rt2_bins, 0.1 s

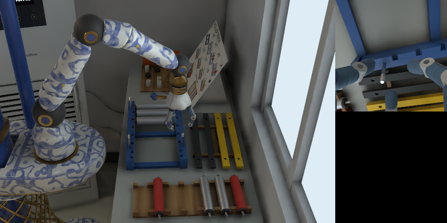R 501 78 138, -1 1 -100, 65 76 0, 50, tips 0 -33 146, 28 17 146, -28 17 146. Base. Camera 442 -1184 1071, 1 82 -57, 100 -1 0

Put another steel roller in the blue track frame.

0 137 112 128 129 129 109 166 128 128 128 128 128 128 128 128 128 128 128 128
